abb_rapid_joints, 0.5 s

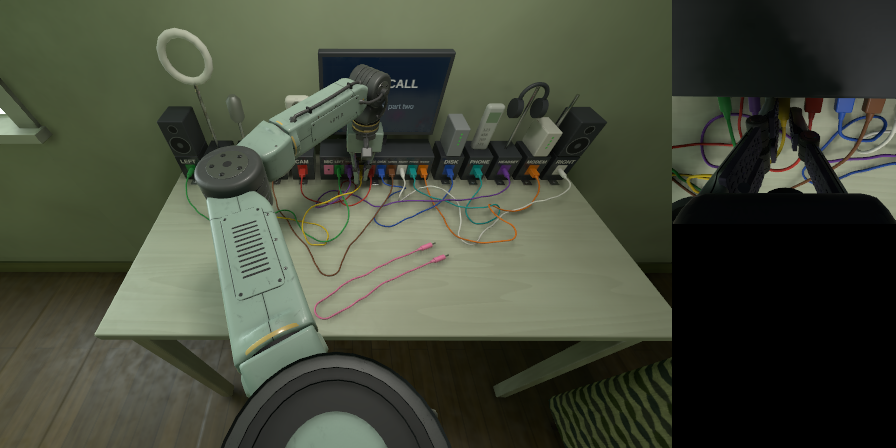R joints -30 92 87 73 -89 -92 -43, 853 -68 52, 4 0 -100, 0 -100 0, 10. Torso joints 604. Base. Head 0 50. Camera 233 0 569, 65 0 -76, 0 -100 0
MoveAbsJ [-30.1,91.9,87.1,72.8,-89.3,-91.8,-43.0], vmax, fine, tool0;
g_MoveTo 10.3;
Set_torso [603.9];
Set_base [0.0,0.0,0.0];
Set_head [0.1,49.7];

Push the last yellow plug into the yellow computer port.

MoveAbsJ [-28.9,91.8,87.0,70.2,-88.1,-90.8,-41.9], vmax, fine, tool0;
g_MoveTo 5.8;
